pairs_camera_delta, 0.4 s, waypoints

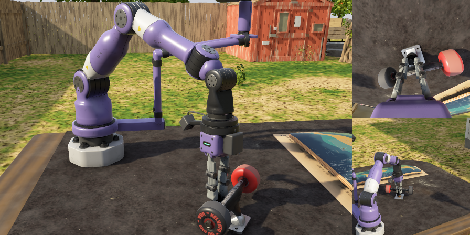R 78 137 600, 0 97 24, 76 -16 63, 14. Camera 371, 0 -95 -30

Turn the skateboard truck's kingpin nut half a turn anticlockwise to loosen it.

position x=-4 y=+15 z=+10 rotation rx=-1.5 ry=-6.6 rz=+0.2 grip=-6
